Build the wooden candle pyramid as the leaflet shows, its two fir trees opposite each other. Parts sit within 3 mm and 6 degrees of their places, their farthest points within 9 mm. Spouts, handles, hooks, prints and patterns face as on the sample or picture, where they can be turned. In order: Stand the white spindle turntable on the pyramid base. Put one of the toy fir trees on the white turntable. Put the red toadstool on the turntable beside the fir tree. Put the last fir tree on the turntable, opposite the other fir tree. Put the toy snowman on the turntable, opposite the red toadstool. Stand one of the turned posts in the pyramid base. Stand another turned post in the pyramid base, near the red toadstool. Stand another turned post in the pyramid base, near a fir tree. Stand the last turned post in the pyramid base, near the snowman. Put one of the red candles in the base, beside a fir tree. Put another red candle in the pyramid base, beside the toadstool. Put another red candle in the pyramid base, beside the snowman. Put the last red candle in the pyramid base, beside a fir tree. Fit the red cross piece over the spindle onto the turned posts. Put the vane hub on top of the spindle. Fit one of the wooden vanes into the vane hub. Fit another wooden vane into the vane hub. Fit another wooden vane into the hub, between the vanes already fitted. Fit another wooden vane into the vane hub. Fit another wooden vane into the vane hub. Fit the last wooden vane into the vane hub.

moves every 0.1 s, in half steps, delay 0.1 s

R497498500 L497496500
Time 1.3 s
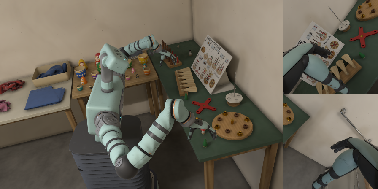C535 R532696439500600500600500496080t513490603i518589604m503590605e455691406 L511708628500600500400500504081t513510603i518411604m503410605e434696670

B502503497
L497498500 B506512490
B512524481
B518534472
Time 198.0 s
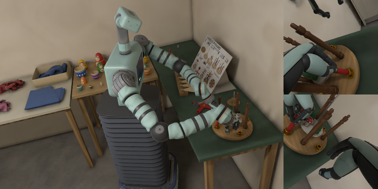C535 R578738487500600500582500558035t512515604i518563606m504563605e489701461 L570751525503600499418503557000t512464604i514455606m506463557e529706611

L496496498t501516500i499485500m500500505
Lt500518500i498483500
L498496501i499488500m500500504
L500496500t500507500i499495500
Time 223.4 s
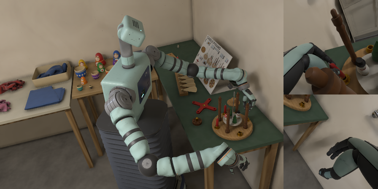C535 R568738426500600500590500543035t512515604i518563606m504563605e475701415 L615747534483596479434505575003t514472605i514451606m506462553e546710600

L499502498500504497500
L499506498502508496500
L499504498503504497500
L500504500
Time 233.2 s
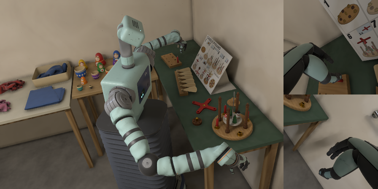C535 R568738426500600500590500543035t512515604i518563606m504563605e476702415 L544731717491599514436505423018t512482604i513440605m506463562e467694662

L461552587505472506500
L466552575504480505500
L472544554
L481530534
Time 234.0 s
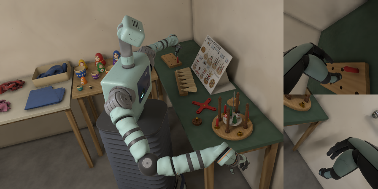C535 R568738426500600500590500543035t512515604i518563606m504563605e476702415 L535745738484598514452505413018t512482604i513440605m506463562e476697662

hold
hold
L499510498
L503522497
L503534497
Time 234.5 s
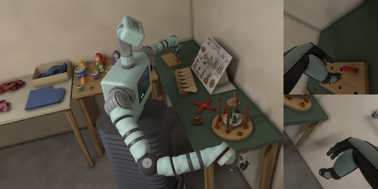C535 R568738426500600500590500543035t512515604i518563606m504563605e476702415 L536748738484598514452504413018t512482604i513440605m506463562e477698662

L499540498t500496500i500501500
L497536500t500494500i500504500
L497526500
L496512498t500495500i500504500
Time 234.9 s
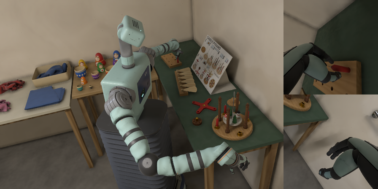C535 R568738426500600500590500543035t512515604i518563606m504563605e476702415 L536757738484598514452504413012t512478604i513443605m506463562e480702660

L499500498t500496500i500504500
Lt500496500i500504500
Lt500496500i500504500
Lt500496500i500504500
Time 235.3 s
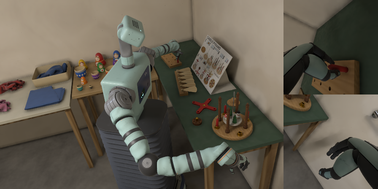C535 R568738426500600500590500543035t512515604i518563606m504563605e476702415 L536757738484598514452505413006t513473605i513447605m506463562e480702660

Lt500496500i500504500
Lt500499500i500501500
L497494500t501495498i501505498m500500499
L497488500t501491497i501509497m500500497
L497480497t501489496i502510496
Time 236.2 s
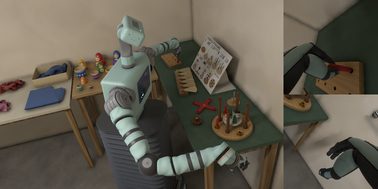C535 R568738426500600500590500543035t512515604i518563606m504563605e476702415 L536751737484598514452505413002t513471604i514449605m506463558e478700661

L540438451
L547438432
L547442419500506500500m500500498
L545446413499512498500
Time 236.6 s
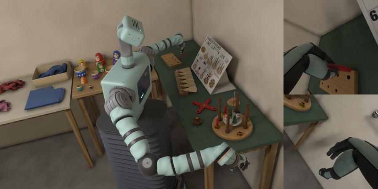C535 R568738426500600500590500543035t512515604i518563606m504563605e476702415 L546738725484598515451505413002t513471604i513449605m506463555e477697662

L542452410499518498500
L541454409500524500500m500499498
L540458404498526501500
L539460403497526500500
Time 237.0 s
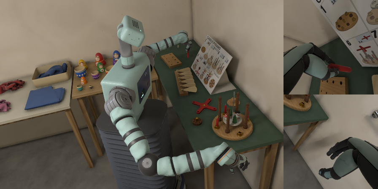C535 R568738426500600500590500543035t512515604i518563606m504563605e476702415 L557727703487597518437506423003t513471604i513449605m506462553e476696662

L538460401497526500500
L538462401497524500500
L535464401497522500500
L533466399497522500500
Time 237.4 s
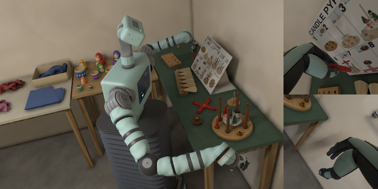C535 R568738426500600500590500543035t512515604i518563606m504563605e476702415 L566719682490598519424505435003t513471604i513449605m506462552e479694663

L532468398499520498500
L532468398500520500500
L531470396498520501500
L531470396497520500500
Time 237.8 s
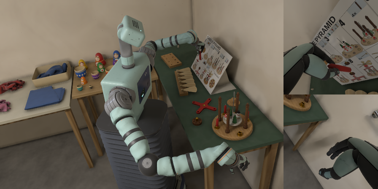C535 R568738426500600500590500543035t512515604i518563606m504563605e476702415 L573713660493597521415506447003t513471604i513449605m506462552e488688664

L528472396497520500500
L528472396497520500500
L528474393497518500500
L528476393497518500500
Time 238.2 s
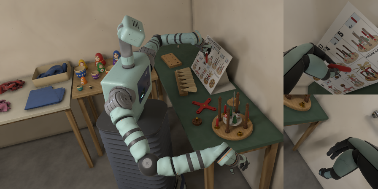C535 R568738426500600500590500543035t512515604i518563606m504563605e475702415 L579708640496598522409506459003t513471604i513449605m506462552e497680664

L525476396497518500500
L522478398497518500500e567422468
L520478402497516500500e570482468
Re501498502 L520480402497516500500e580544462
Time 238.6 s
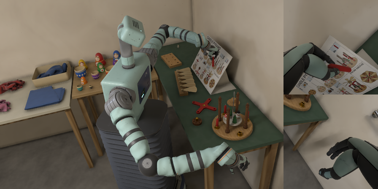C535 R568738426500600500590500543035t512515604i518563606m504563605e475702415 L586704615499598522404505472003t513471604i513449605m506462552e516663657

L522482396499516498500
L523484393499514498500
L521484391499510498500
L519486391500506500500
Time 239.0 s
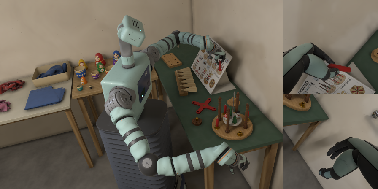C535 R568738426500600500590500543035t512515604i518563606m504563605e475701415 L591701592501598522402505481003t513471604i513449605m506462552e535674644

L516486391
L516488391499502498500e568510407
L516492391e560502406
L514496392e551486405
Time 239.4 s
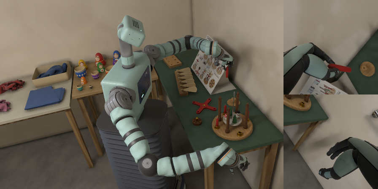C535 R568738426500600500590500543035t512515604i518563606m504563605e475701415 L596700568501598522402505483003t513471604i513449605m506462552e551674624

L513500393e543478407
L511502395
L510508396
L508514394
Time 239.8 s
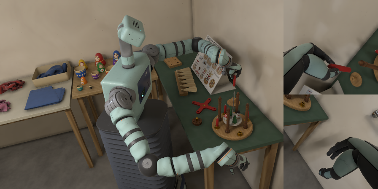C535 R568738426500600500590500543035t512515604i518563606m504563605e475701415 L599701544501597522402505483003t513471604i513449605m506462552e559671603

L507520396e510524396
L505526397e500534396
L502538402
L499548408
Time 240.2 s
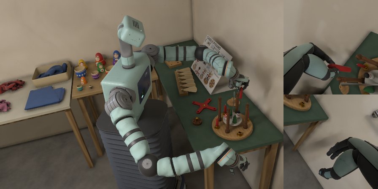C535 R568738426500600500590500543035t512515604i518563606m504563605e475701415 L601707521501597522402505483003t513470604i513449605m506462552e559675580

L495562419
L492576431
L489590452
L487600475
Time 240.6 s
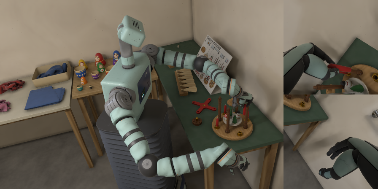C535 R568738426500600501590500543035t512515604i518563606m504563605e475701415 L599723505501597523402506483003t513470604i513449605m506462552e554683564

L486600496
L485592510
L487570516
L490548516
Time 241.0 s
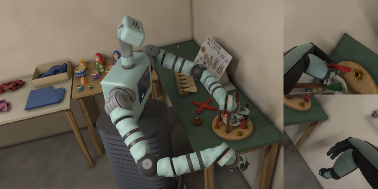C535 R568738426500600501590500543035t512515604i518563606m504563605e475701415 L597743505502598522402505483003t513470604i513449605m506462552e551693563

L495526512
L498508507
hold
hold
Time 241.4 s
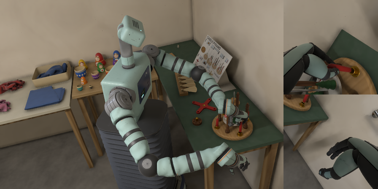C535 R568738426500600501590500543035t512515604i518563606m504563605e475701415 L596747506502598522402505483003t513470604i513449605m506462552e551695564

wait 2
L497496505
hold
L498496504
hold
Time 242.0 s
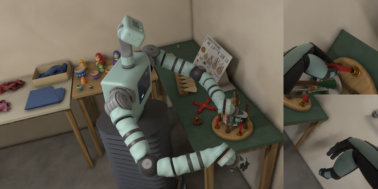C535 R568738426500600501590500543035t512515604i518563606m504563605e475701415 L596747506501598521402505483003t513471604i513449605m506462552e551695565

hold
L497500503
L497504503
L497504503
L497504503
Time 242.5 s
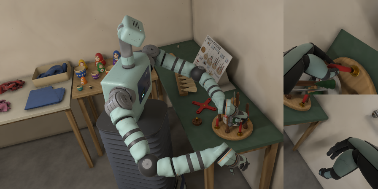C535 R568738426500600501590500543035t512515604i518563606m504563605e475701415 L596748506501598521402505483003t513470604i513449605m506462552e551696565

L500508503
L500510503
L498506504
hold
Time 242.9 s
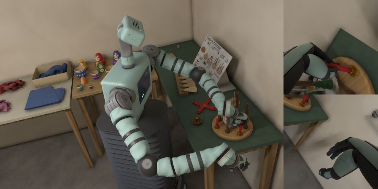C535 R568738426500600501590500543035t512515604i518563606m504563605e475701415 L596750506502598522402505483003t513470604i513449605m506462552e550696564

hold
L498502504t501488496i502512496
L498506504t501489496i502511496
Lt501496499i501504499
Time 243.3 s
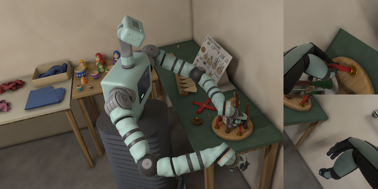C535 R568738426500600501590500543035t512515604i518563606m504563605e475701415 L596751506502598521402505483002t512470604i513449605m506462552e550696564

Lt500501500i500499500
Lt501502500i500499500
Lt501502500i500498500
Lt500502500
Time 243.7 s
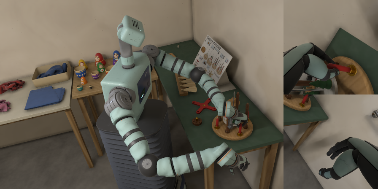C535 R568738426500600501590500543035t512515604i518563606m504563605e475701415 L596751506501598521402505483005t512472604i513447605m506462552e550697564

L498496501t500501500
L497488503t500501500
L497478503t500499501i500501501m499502510
L501468502t500497501i500503501
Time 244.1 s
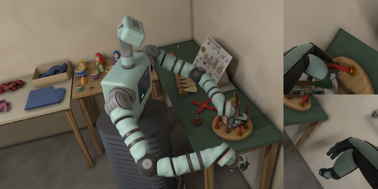C535 R568738426500600501590500543035t512515604i518563606m504563605e475701415 L596750506502598521402505483007t513473604i513446605m506463554e550696564

L504462502t500496500i500504500
L503466503t500494500i500506500
L500476503t500494500i500506500
L500486503t500495500i501506500
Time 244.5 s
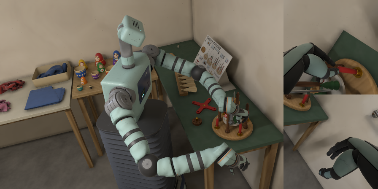C535 R568738426500600501590500543035t512515604i518563606m504563605e475701415 L597743506501598521402505483000t513468605i513451606m505464562e551694565

Lt500495499i501507499
L497500503t500495498i501506498
L497502503t501489496i502512496m500500498
Lt501488496i502512496m500500497
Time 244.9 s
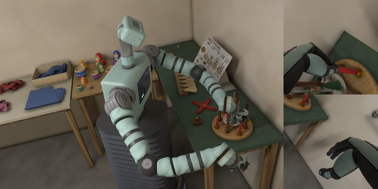C535 R568738426500600501590500543035t512515604i518563606m504563605e475701415 L597743506501598521402505483000t513465604i514456605m505464562e551694565

Lt500496499i500504499
Lm501500497
Li501504499
Lm500500498
Li501503499
hold
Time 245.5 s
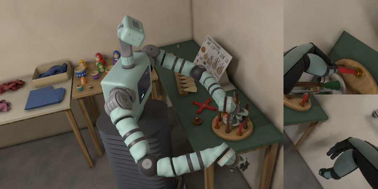C535 R568738426500600501590500543035t512515604i518563606m504563605e475701415 L597744506501598521402505483000t512465605i515457605m505464557e551694565

hold
Lt501496498
L498498504i500502499m500500501
L498502504
L499504506
L499506506t500496499i501500500
L501510504t501493498i501502499m500500501
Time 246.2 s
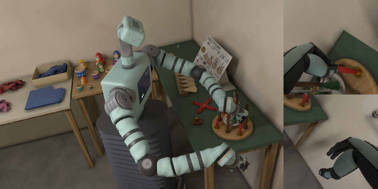C535 R568738426500600501590500543035t512515604i518563606m504563605e475701415 L597745506502598521402505483000t512467604i515458605m505464558e551695565

L498514504t502487496i502509496
L497516503t501492498i500505498m500499500
L497520503t502494499i500503499
L497520503t504490498i500506498m500500499
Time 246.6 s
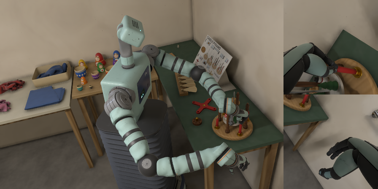C535 R567738426500600501590500543035t512515604i518563606m504563605e475701415 L597747506502598521402506483000t508463603i516461604m505463559e550696564

L500518503t505492498i500504498
L499516506t505492499
Lm500500501
hold
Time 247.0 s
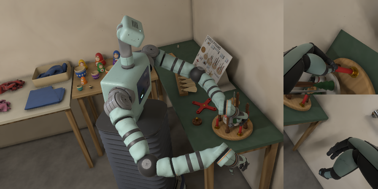C535 R567738426500600501590500543035t512515604i518563606m504563605e475701415 L596749505502598521402506483000t507460603i515462604m505463558e550696564

Li500505498
hold
hold
Li501505498
Lt507498500i501502500m500500499
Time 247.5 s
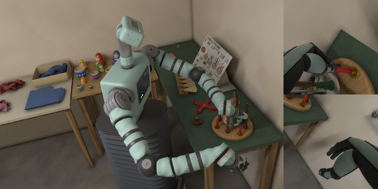C535 R567738426500600501590500543035t512515604i518563606m504563605e476701415 L596749505502598522402506483000t506460604i515461604m505463559e550696563

Lt506498500
Lt506498499
L502510509t506495498i501505498
L501500507m500501500
L499490506t506495499i500504498
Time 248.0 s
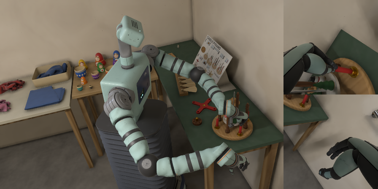C535 R567738426500600501590500543035t512515604i518563606m504563605e476701415 L596749505502598522402506483000t507460603i516462604m505463558e550696563

L501484507t505502501i498497501m500501502
L500480510t505512501i497486502m500500503
Lt506516501i498480503m500500504
Lt506516501i498481502
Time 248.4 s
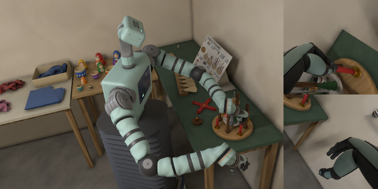C535 R568738426500600500590500543035t512515604i518563606m504563605e475701415 L597746507501598521402505483000t508465604i515459604m505464560e551695565

Li499489500
hold
Lt500502500
hold
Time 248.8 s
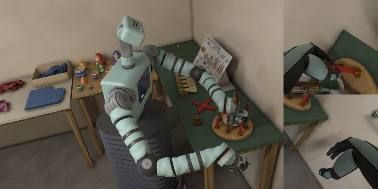C535 R568738426500600501590500543035t512515604i518563606m504563605e475701415 L597746506501598522402505483013t513479605i513443605m505463562e551695565

hold
hold
L501500507
L506506511
L505514509
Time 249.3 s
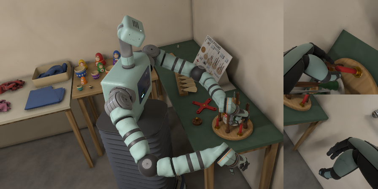C535 R568738426500600501590500543035t512515604i518563606m504563605e475701415 L598747507502598522402505483013t513479605i513443605m505463562e551696565

L499520506t500496500i500502500
L497518503t500494500i500504500
L497512503i500504500
L497506503t500495500i500505500
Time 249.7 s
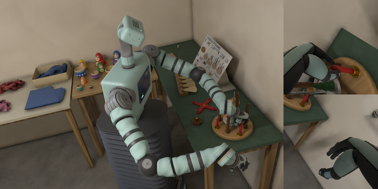C535 R568738426500600501590500543035t512515604i518563606m504563605e475701415 L598751507501598522402505483008t513475605i513445605m505463562e550697565

Lt500499500i500505500
Lt500501500i500505500
L500496503t500499500i500502500
Lt501491498i501507498m500500499
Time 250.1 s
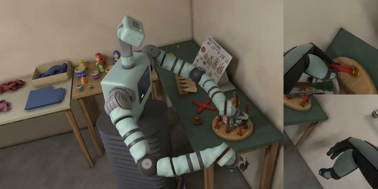C535 R568738426500600501590500543035t512515604i518563606m504563605e475701415 L598751507501598522402505483005t513474605i513450606m505463562e550697565

Lt501483495i502513495m500500497
L496498501t502479492i503517492
L493498498m500500497
L493498495t503480492i504518492m500500497
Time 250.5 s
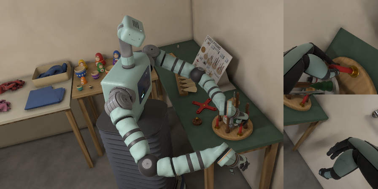C535 R568738426500600501590500543035t512515604i518563606m504563605e475701415 L597751507501598522402505483002t512471604i513450605m505463559e550697565

L493498495t503481493
L492498496i502519492m500500497
L493498498
L494498499
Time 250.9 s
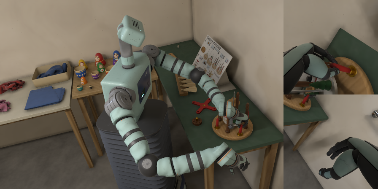C535 R568738426500600501590500543035t512515604i518563606m504563605e475701415 L596752506502598521402505483000t512469604i522453605m505463556e549698563

Lt504483493i494517492m500500498
Lt503491496i496504498m500500498
Lt503490496i497505498m500500498
Lt502509503i495494504m500500508
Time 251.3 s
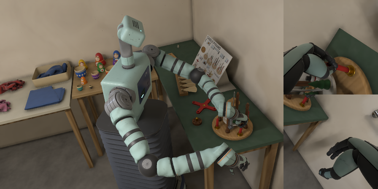C535 R568738426500600501590500543035t512515604i518563606m504563605e475701415 L596752505501598521402505483000t510462601i517460602m505463554e549698563

Li497496503
L500494503i498497502
L500486503t504495499i500500499m500500502
L500474503t503486496i501507497m500500498e507484499
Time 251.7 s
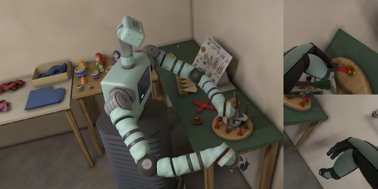C535 R568738426500600501590500543035t512515604i518563606m504563605e475701415 L596751505501598521402505483000t511470604i515459604m505463562e549698563

L498460501498502501500t503480493i502513493
L497454497t503482493m500500497
L499460498498502501500m500500497
L499472498498502501500t504486495i501512494
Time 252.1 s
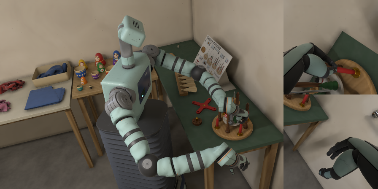C535 R568738426500600501590500543035t512515604i518563606m504563605e475701415 L596742504501598521401504484000t510464603i516459604m505463559e551693564

L498484501498502501500t503496498i500504498m500500497
Lt503501500i499498501
Lt502501500m500500497
L498500504m500499499
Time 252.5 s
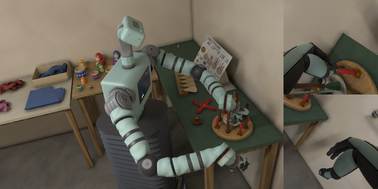C535 R568738426500600501590500543035t512515604i518563606m504563605e475701415 L596741504501598520401504485000t511466603i515457605m505463556e552693565

L498510504500498500500
L498516504t502495498i501505498m500500502
L498498504t502488495i502512494m500500501
L498480501500502500500t502489496i501511495m500500498
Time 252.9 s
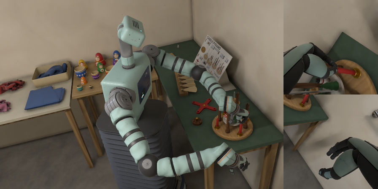C535 R568738426500600501590500543035t512515604i518563606m504563605e475701415 L596743504500598520401504484000t511465603i517458604m505463556e551694564

L498482501t501499500i498501500
Lt501502501i496498501
Lt502501500i499499500m500500501
Lm500500502
hold
